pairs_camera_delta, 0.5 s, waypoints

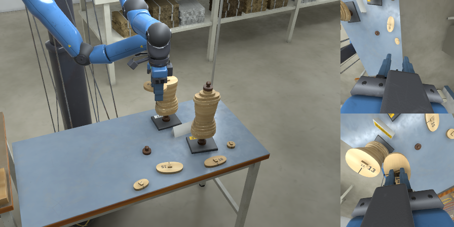R -67 -137 1584, -3 79 62, -24 59 -77, 17. L -42 -69 1221, -3 79 62, 12 61 -78, 34. Base. Camera 1166, 3 -79 -62

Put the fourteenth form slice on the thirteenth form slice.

R: position x=+52 y=-57 z=+60 rotation rx=+0.9 ry=-28.5 rz=-22.4 grip=-17 | L: position x=+0 y=+0 z=+0 | base forward=+0 left=+0 turn_left=+0.0
